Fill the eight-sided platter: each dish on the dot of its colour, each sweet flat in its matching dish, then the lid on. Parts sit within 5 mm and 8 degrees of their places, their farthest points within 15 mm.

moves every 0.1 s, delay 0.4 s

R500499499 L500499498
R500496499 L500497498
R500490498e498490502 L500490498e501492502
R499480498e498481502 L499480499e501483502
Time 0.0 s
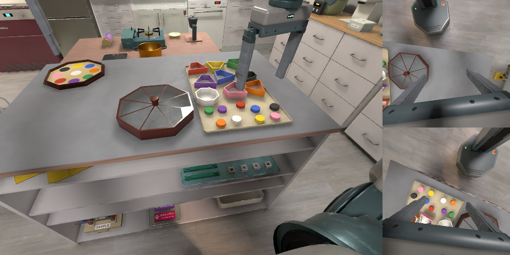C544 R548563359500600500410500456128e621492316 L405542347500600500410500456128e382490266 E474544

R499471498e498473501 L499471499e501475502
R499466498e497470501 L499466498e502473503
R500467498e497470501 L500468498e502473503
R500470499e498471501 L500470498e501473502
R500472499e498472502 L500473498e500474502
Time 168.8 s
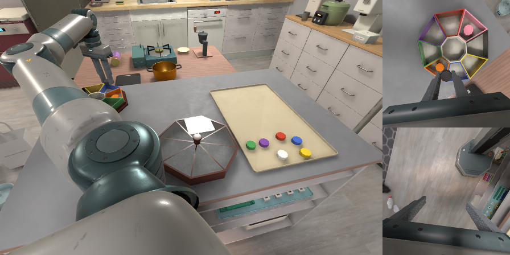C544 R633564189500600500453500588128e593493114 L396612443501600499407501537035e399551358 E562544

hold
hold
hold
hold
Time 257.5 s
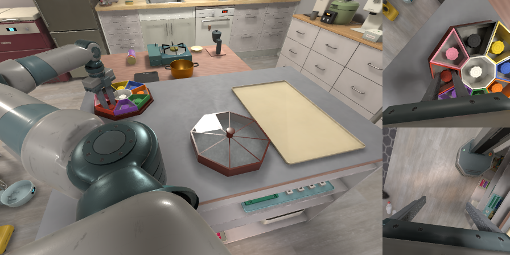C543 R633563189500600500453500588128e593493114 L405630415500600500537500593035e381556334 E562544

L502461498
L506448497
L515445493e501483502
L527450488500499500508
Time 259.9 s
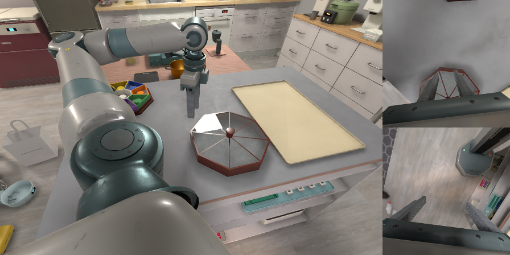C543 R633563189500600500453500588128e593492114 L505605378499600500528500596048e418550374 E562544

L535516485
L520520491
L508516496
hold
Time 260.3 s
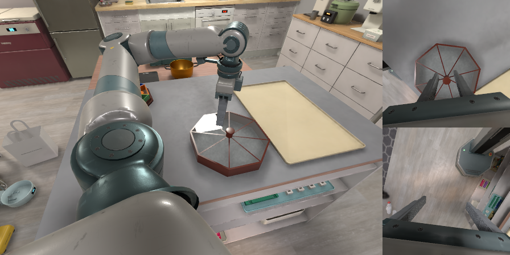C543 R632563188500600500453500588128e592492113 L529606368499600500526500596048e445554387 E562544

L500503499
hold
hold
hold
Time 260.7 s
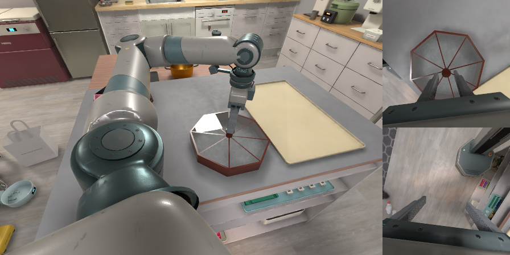C543 R632563188500600500453500588128e592493113 L536612366500600500526500597048e455555390 E562544

hold
hold
L499499500
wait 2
L499505499
L499512499
L498518499
L498520500
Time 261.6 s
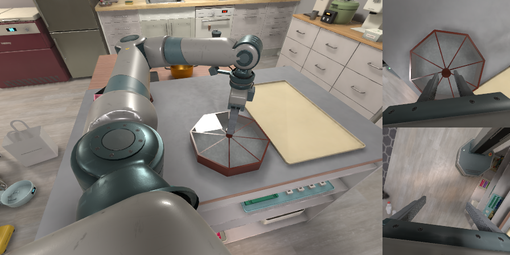C543 R632563188500600500453500588128e592493113 L536612366500600500526500597048e455556390 E562544

L499517500
L500513500
L500507499
hold
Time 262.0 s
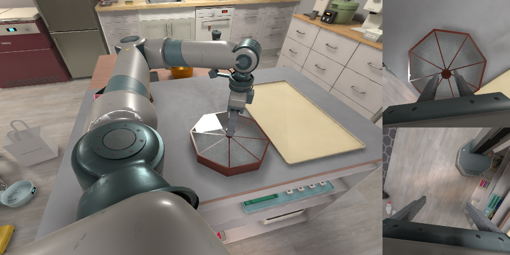C543 R632563188500600500453500588128e592493113 L536615366500600500526500597048e455557390 E562544

L499501499
L499500499500500500460
L499500500500500500460
L499499499500500500467
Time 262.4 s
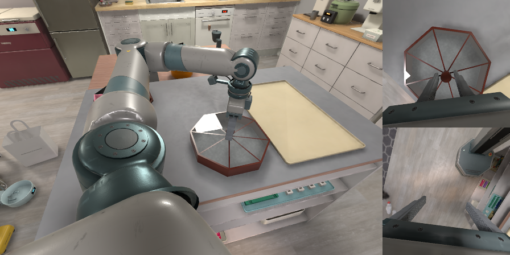C543 R632563188500600500453500588128e592493113 L536620366500600500526500597048e454558389 E562544

hold
hold
hold
L499490500
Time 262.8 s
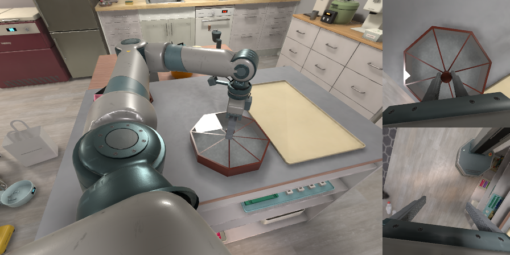C543 R632563188500600500453500588128e592493113 L536621366500600500526500597033e454558389 E562544

L499478500
L498460501
L494448502
L484446508
L471454515500499500500
L454470525500498500500
L440484533
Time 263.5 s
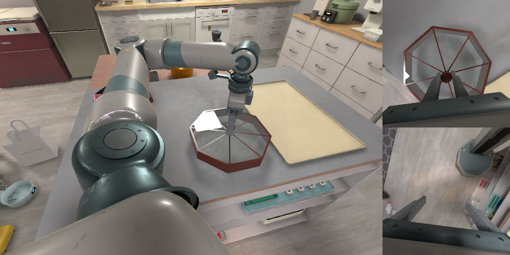C544 R632563188500600500453500588128e592493113 L535614366500600500526500597033e454557389 E562544

L431492539500497500500
L427496541500497500500
L427497541501496500500e431494464
L427497541e437497462
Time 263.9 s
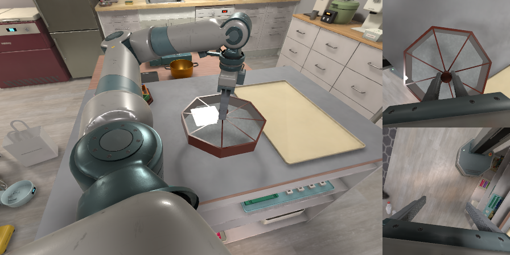C543 R632563188500600500453500588128e592493113 L528601370500600500526500597033e446553388 E562544

L427498541501496501500
L426498541
L426498541501496501500
L426497541501496500500
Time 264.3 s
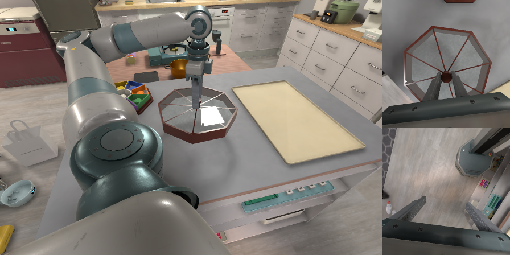C544 R632563188500600500453500588128e593493113 L505600383500600499523501597033e422550377 E562544

L426497541501496500500e470498470
L426497541
L426498541501497501500e481489478
L426497542501496501500
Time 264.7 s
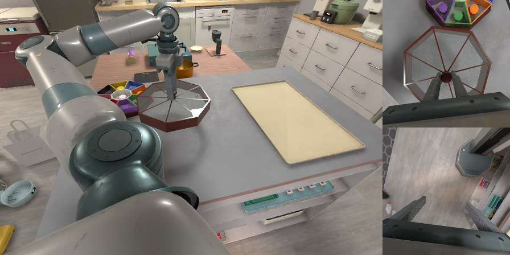C544 R633563188500600500453500588128e593493113 L478600399500600499519501598033e405549364 E562544

L426497542501496501500
L427497541501496501500
L428497541
L430498539501498501500
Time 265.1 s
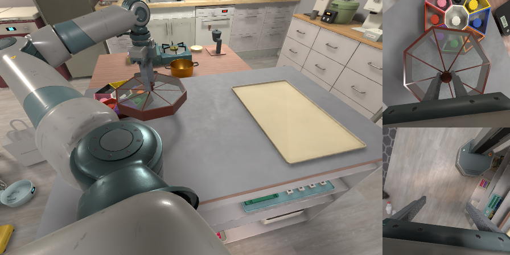C544 R633563189500600500453500588128e593493113 L454599413501600499516501599033e395547354 E562544

L439503534
L451508527
L468515518
L482518511e504507506
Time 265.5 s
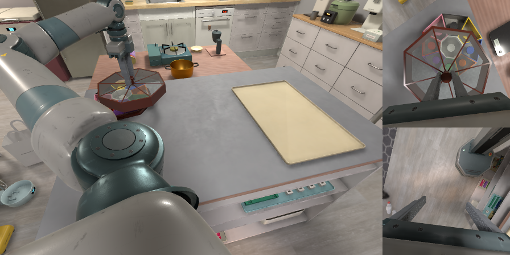C544 R633563189500600500453500588128e593493113 L430600426501600499513501599033e393544351 E562544

L492514505e502508503
L498507502
hold
hold
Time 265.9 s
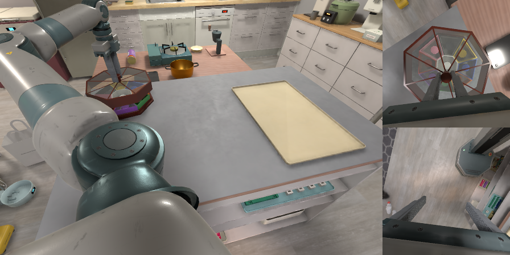C544 R633563188500600500453500588128e593493113 L415603435501600500512500599033e395544352 E562544

hold
L500497498
hold
L500500498
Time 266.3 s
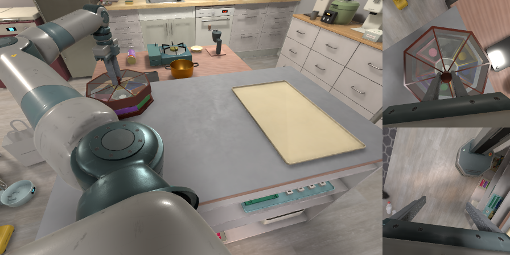C544 R633563188500600500453500588128e593493113 L413607436500600500512500599033e395546353 E562544

L500506498
L500512499
L500516499
L500516499
L500515498
L499513498
L499511498
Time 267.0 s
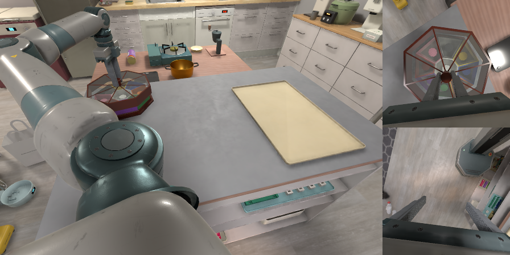C544 R633563188500600500453500588128e593493113 L413609436500600500512500599033e395547353 E562544

L499509499
L500507499
L500504499
L500502498
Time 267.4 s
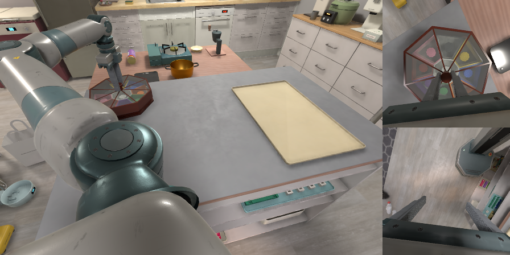C544 R633563188500600500453500588128e593493113 L413615436500600500512500599033e395548353 E562544

hold
L500501498
hold
hold
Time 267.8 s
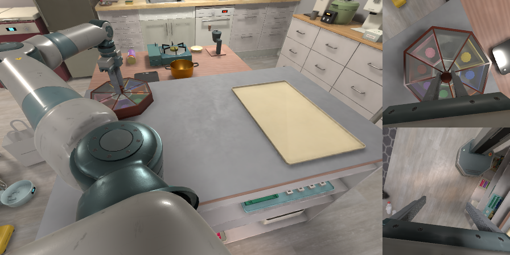C544 R633563188500600500453500588128e593493113 L413619436500600500512500599033e394549353 E562544

L500497499
hold
hold
hold
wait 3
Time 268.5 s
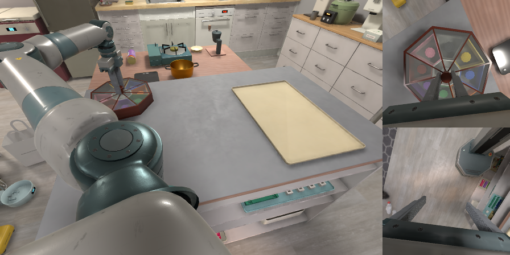C544 R633563189500600500453500588128e593493113 L413619436500600500512500599033e395549353 E562544

hold
L500497498500500500515
L500499498
L499502498
L499498499
L499489499
L500474498
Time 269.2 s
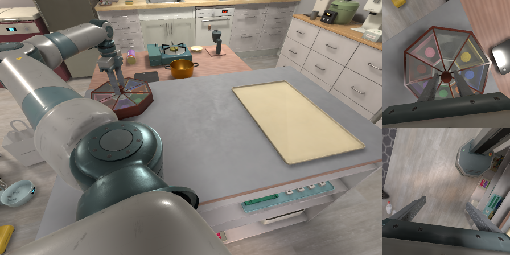C544 R633563188500600500453500588128e593493113 L413619436500600500512500599048e395549353 E562544

L501460495
L504453486
L509453475
L513457465
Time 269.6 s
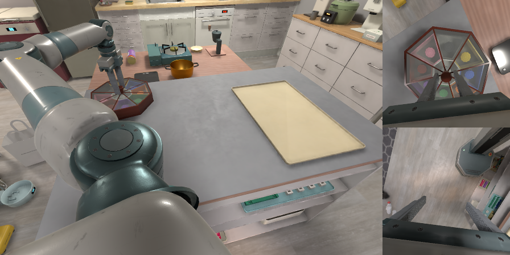C544 R633563189500600500453500588128e593493113 L413618436500600500512500599048e395549353 E562544

L516462458
L515469459e485482476
L513476466e488481478
L509484476
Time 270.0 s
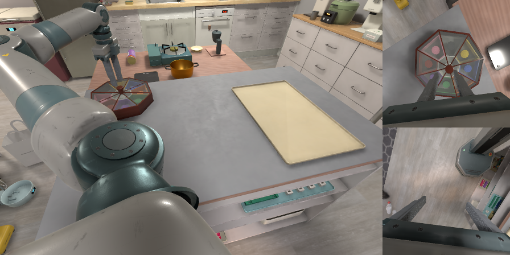C544 R633563189500600500453500588128e593493113 L415603432500600500512500599048e393545351 E562544

hold
hold
hold
hold
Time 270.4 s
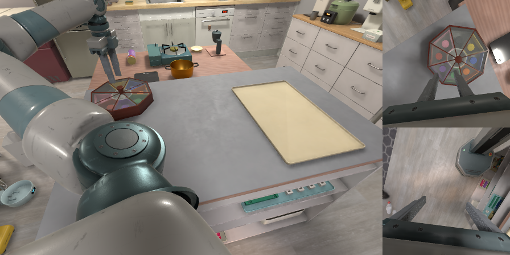C543 R633563189500600500453500588128e593493114 L419594421499600501512499599048e388540343 E562544

hold
hold
hold
hold
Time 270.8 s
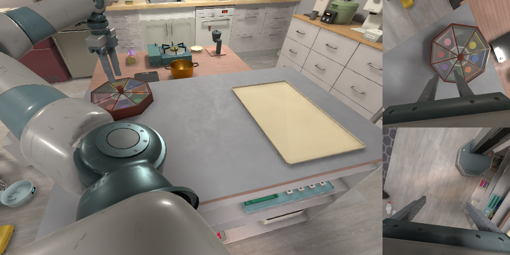C543 R633563189500600500453500588128e593492114 L420592418500600500512500599048e387538341 E562544

L500499498
hold
hold
hold
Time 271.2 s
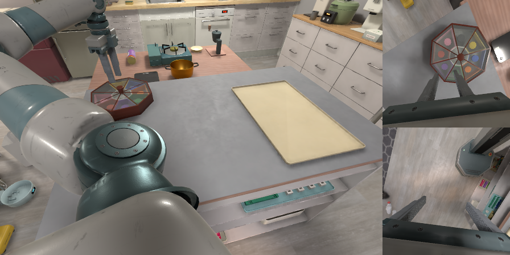C543 R633563189500600500453500588128e593493114 L420592418500600500512500599048e387538341 E562544

hold
hold
hold
hold
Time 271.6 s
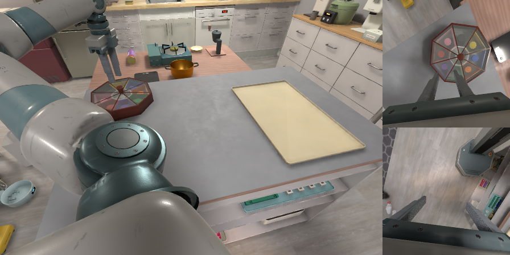C543 R633563189500600500453500588128e593493114 L421592418500600500512500599048e387538341 E562544

done
